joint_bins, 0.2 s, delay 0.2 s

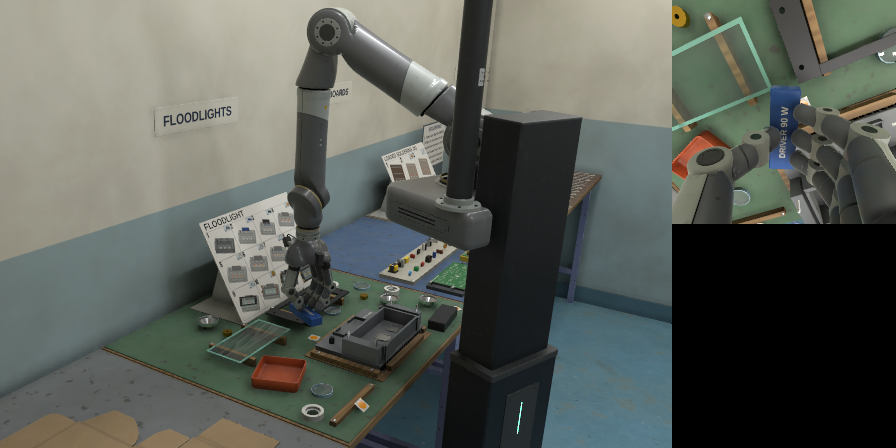R joints -39 52 -1 127 23 2 106, 357 231 116, 0 0 -100, -3 -100 0, 11, tips 0 -15 176, 30 19 178, 0 18 178, -30 18 178. Torso joints 989. Base. Camera -931 1114 830, 76 -57 -31, -59 -81 4

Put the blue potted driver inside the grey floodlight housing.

154 128 141 143 142 109 170 0 128 128 128 128 128 128 128 128 128 128 128 128 128 128 128 128
